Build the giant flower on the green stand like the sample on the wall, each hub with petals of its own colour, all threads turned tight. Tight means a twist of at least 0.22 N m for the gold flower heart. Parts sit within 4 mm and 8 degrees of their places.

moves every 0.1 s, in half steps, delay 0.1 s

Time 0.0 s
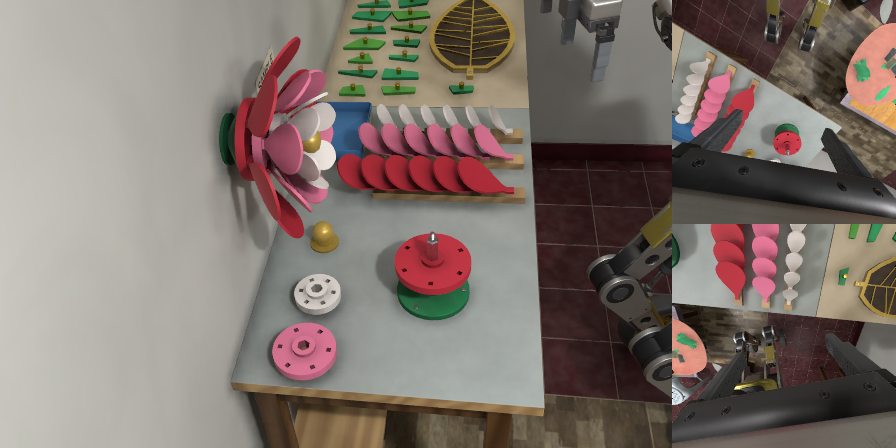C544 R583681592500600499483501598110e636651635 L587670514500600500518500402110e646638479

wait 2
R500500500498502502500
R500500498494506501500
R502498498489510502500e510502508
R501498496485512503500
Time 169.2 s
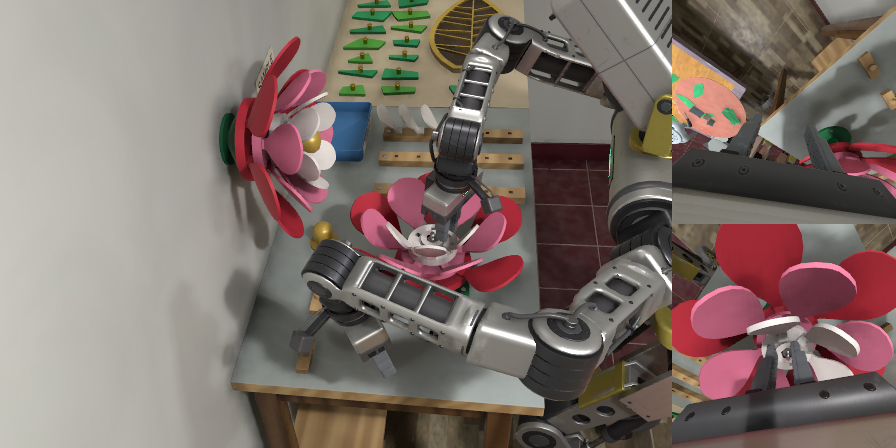C544 R529725477492599508432500426019e559672540 L497723410523597509463500593060e550680376

R504430538500556500500e523458517
R507462571500566500500
R510494605500572500500
R512518623502574500511e527496600
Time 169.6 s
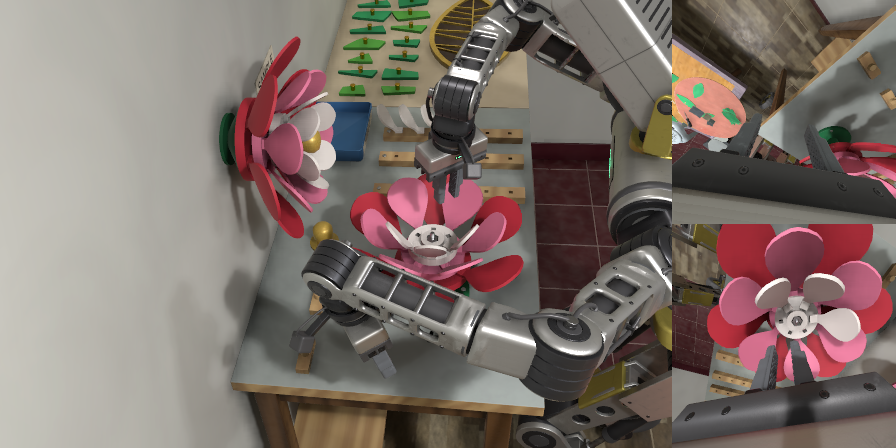C544 R530716491496599511406500465019e564666550 L497723409522597509463500593060e550680376

R511530627502570498500e534502599
R512534625502566498500e539508596
R512534623500566498500e543514593
R512534623500566500500e549514586
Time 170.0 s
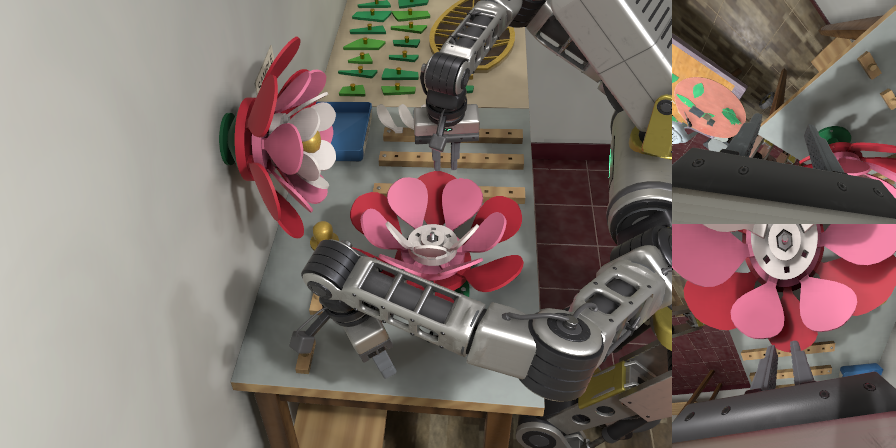C544 R532722518502599512401500515031e572668571 L497723410523597509463500593060e550680376

R512534623502566498500
R512534623502566498500
R512534623502566498500
R512534623502564498500e557524559
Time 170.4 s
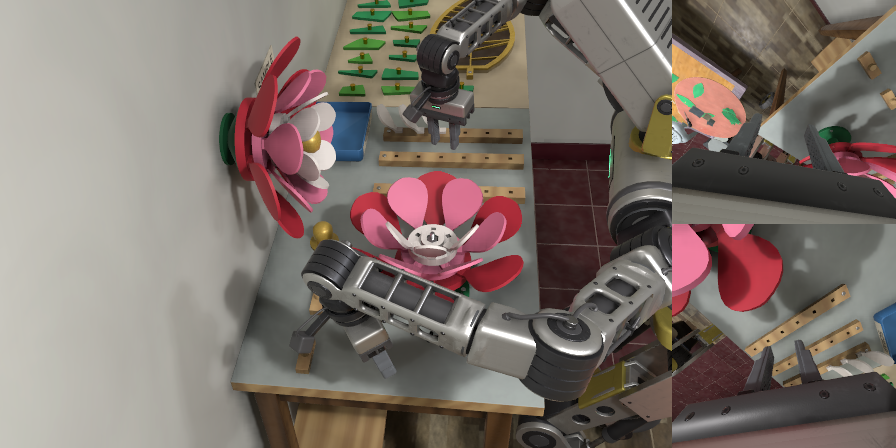C544 R534730545508599510420500560030e584673588 L497723410523597509463500593060e550680376

R512534623502564498500e556522551
R510532623502566500500e555526547
R510532623500566500500e552530542
R510534623500564498500e546530534
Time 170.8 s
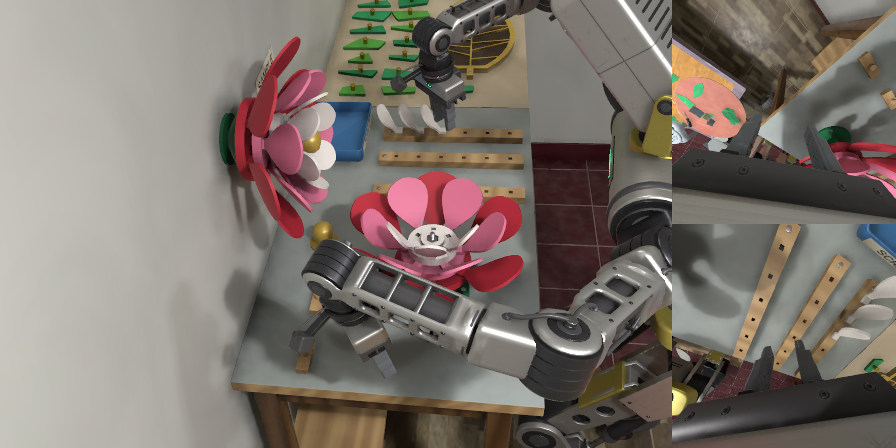C544 R536737571512599505458500591030e596679599 L497723410522597509463500593060e550680376

R511536621502564498500e537526526
R510540615502562498500e530526521
R510548606502558498500e523526515
R507560581500544498500
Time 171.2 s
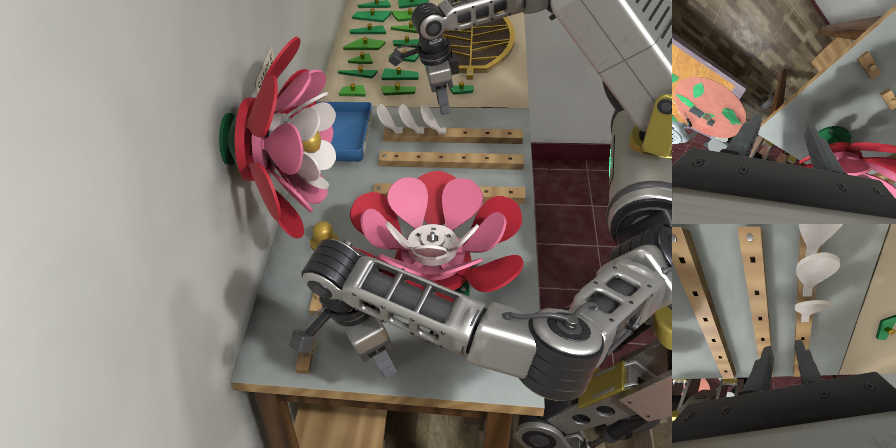C544 R538746596515599499503500600030e602685603 L497723410522597509463500593060e550680376

R502574546500524500500
R501574516502508500500
R501562504
R500540498
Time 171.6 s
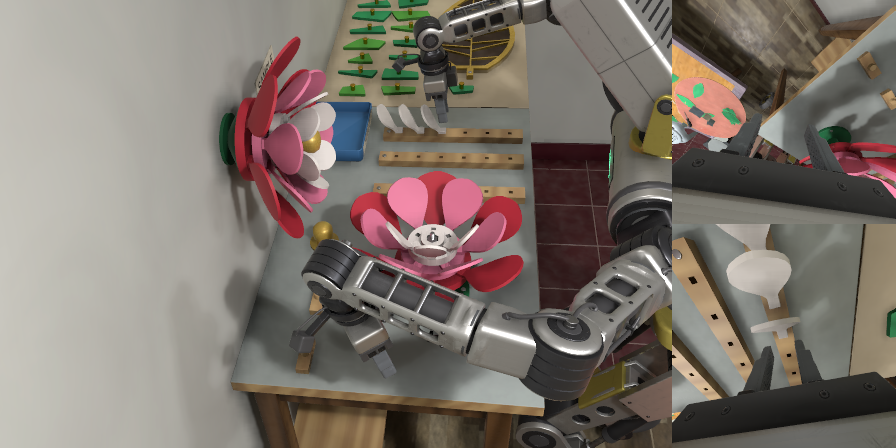C544 R539760602515599498515500599030e602691604 L497723410522597509463500593060e550680376

R500518498
R500504500
R500500500
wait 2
R500510498
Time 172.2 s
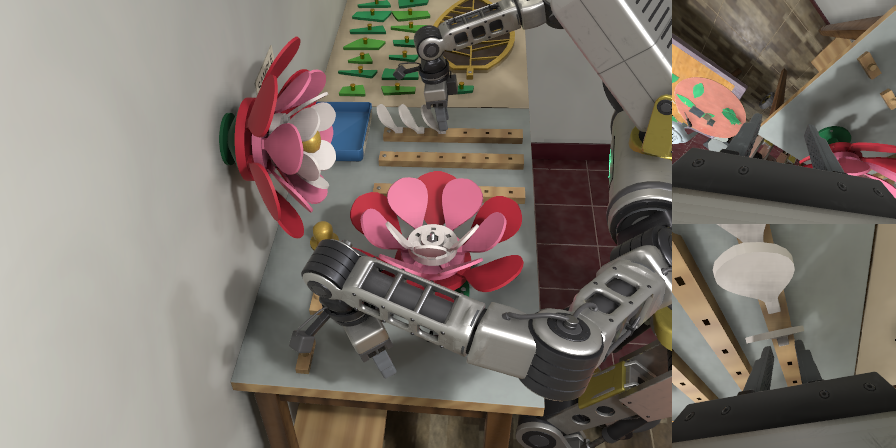C544 R539763602515599498514500599030e601692605 L497723410522597509463500593060e550680376

R502518498
R502522500498498500500
R502518500
R500512500
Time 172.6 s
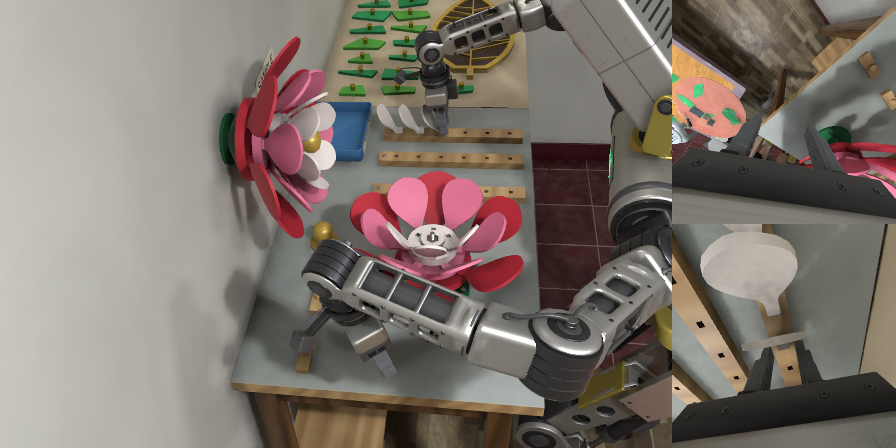C544 R539767602515599497513501599030e601694605 L497723410522597509463500593060e550680376

R500506500500500500479
hold
hold
hold
hold
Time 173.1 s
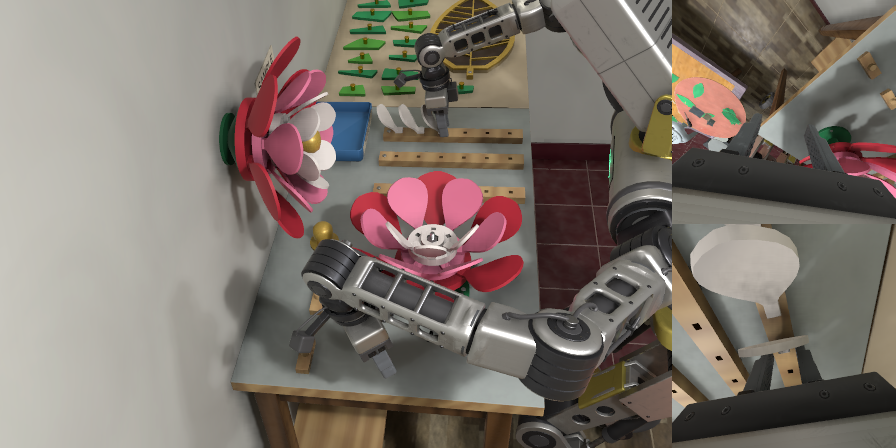C544 R539768602515599497513501599030e601694605 L497723410522597509463500593060e550680376

hold
hold
hold
R500496500500500500495
R498482500500500500504e502488498
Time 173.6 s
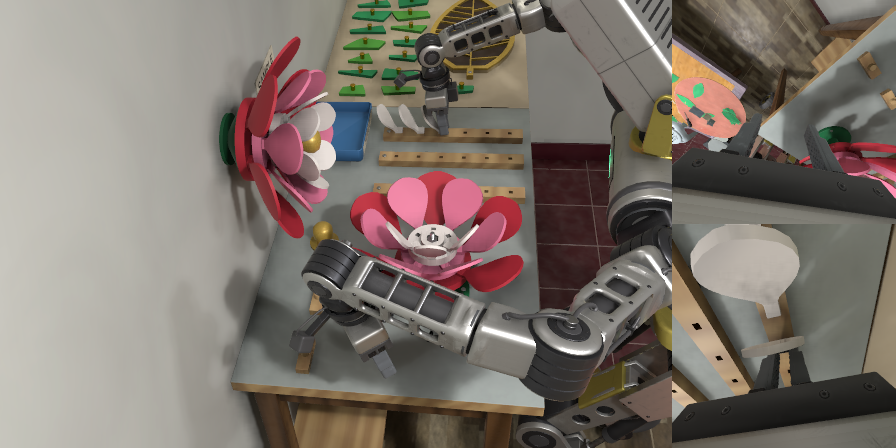C544 R539768602515599497513501599014e601694605 L497723410522597509463500593060e550680376

R498466500e504484499
R498454500502504502500e506478499
R497450497502506502500e506480499
R496456481500510500500
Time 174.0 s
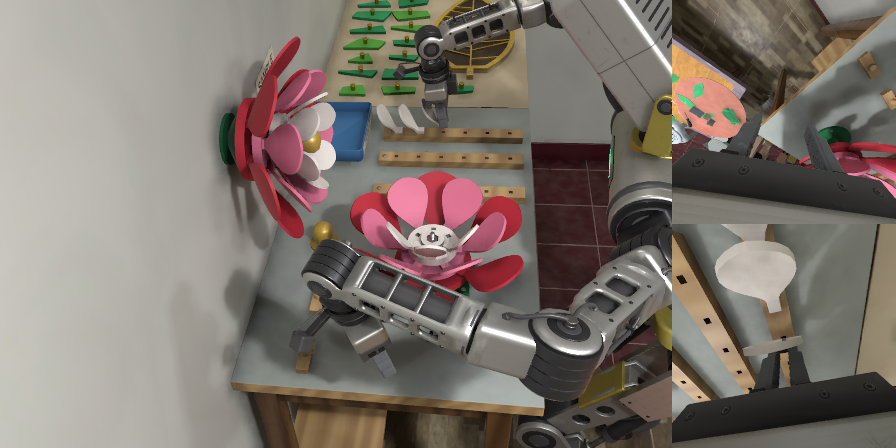C544 R539760602514599498515500599013e602690605 L497723410522597509463500593060e550680376

R491464457500512500500
R484462423500514500500
R478454395500514500500
R476450382500514500500e465462474
